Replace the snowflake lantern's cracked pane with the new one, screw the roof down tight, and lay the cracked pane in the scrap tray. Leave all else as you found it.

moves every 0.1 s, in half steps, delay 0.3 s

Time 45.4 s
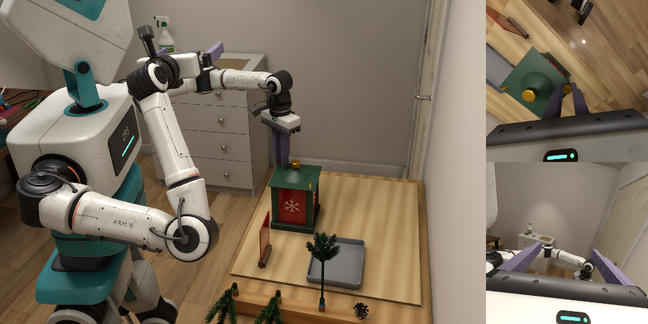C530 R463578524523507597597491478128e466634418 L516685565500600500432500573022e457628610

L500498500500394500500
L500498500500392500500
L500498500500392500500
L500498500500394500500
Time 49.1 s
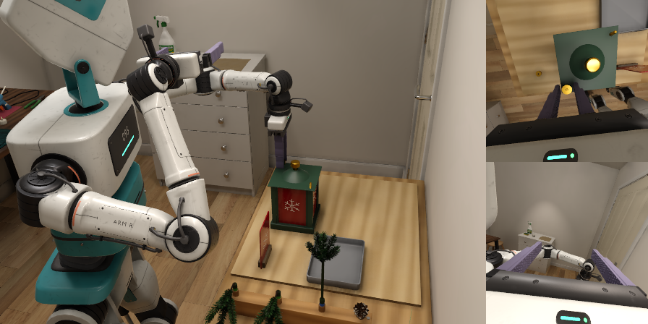C530 R463578524523507597597491478128e466634418 L516685565500600500463500407033e457629610

L500500500500610500500
L500500500500610500500
L500500500500610500500
L500500500500610500500
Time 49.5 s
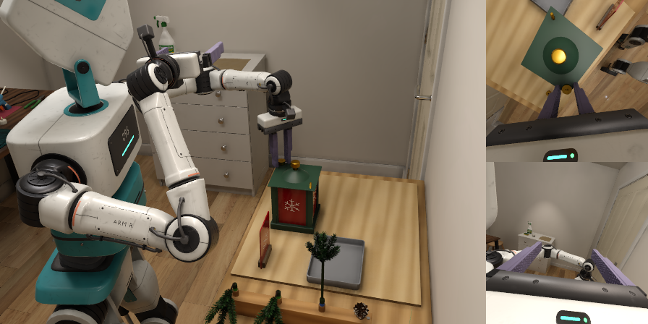C530 R463578524523507597597491478128e466634418 L516685565500600500406500466033e457629610

L500500500500610502500
L500500500500608502500
L500500500500608500500e500488502
L500500500500610500500
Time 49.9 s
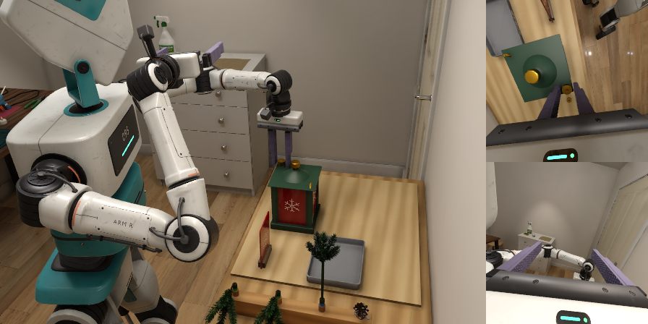C530 R463578524523507597597491478128e466634418 L516685565500600499412501548033e457628610

L500498500500610500500
L500500500500610500500
L500500500500602500467
L500500500500562500500
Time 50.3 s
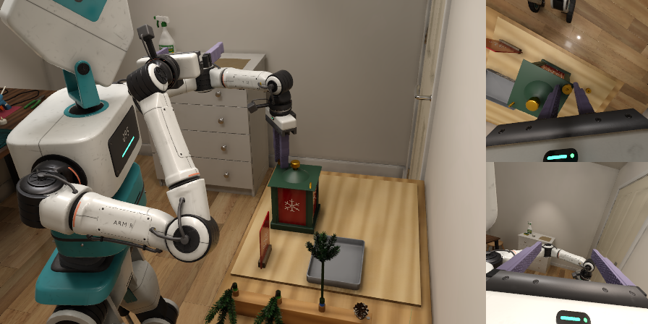C530 R463578524523507597597491478128e466634418 L516685565499600500477500597033e457627610

L500500500500522500500
hold
hold
hold
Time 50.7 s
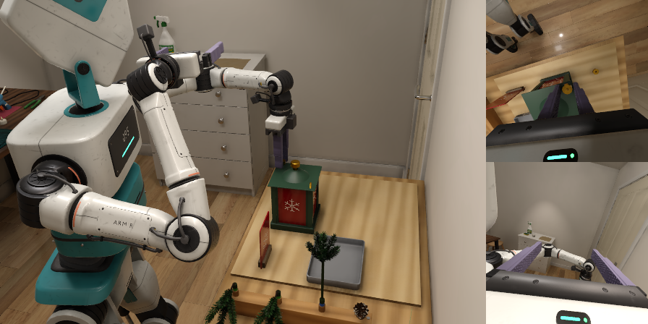C530 R463578524523507597597491478128e466634418 L516685565499600500544500590033e457626610

L498500500500490500500
L498500500500450500500
L498500500500408500500
L498500500500388500500
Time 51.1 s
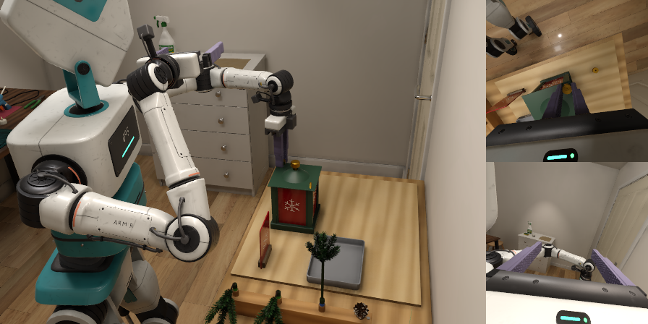C530 R463578524523507597597491478128e466634418 L516685565499600500546500589022e457626610

L498500498500384500500
L498500498500384500500
L498500498500384500500
L498500498500384500500
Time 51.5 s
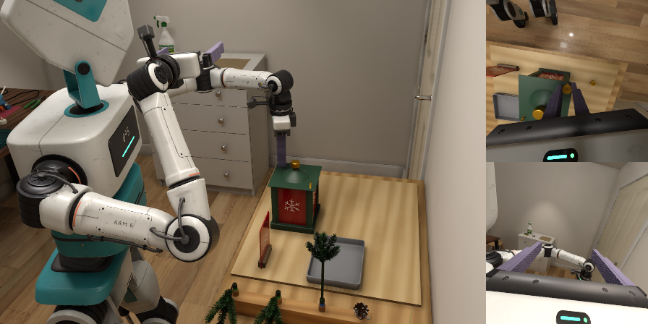C530 R463578524523507597597491478128e466634418 L516685565499600500489500599022e457627610

L500500498500384500500
L500500498500384500500
L500498498500386500500e500496500
L500498498500386500500
